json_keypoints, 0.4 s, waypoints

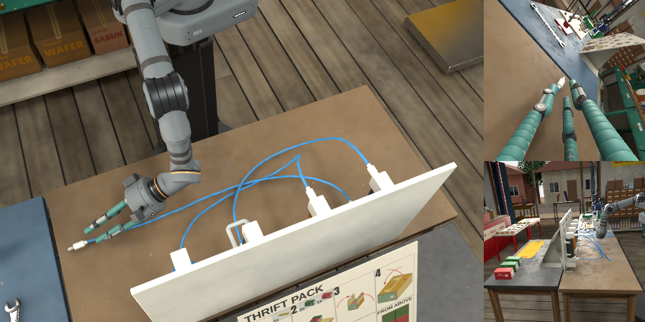R 398 -493 50, -12 -90 -42, -6 -42 91, 33. Base. Camera 987 -415 1201, -42 28 -86, 53 85 1
{"arm": {"points": [412.1, -385.9, 101.4, 399.0, -482.4, 26.5, 396.0, -504.6, 74.3]}, "base": [0.0, 0.0, 0.000]}

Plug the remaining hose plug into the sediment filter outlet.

{"arm": {"points": [405.9, -428.1, 82.2, 393.4, -524.7, 7.3, 390.6, -547.0, 55.1]}, "base": [0.1, 0.1, 0.000]}
